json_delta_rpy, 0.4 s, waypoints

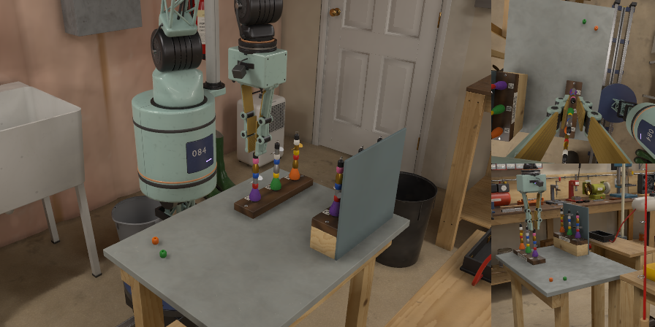R 561 -187 188, 0 0 -100, -100 -1 0, 20. Camera 1332 -1043 682, -62 66 -43, 73 69 1

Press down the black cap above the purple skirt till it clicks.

{"arm": {"position": {"x": -0.1, "y": 0.0, "z": -8.7}}}
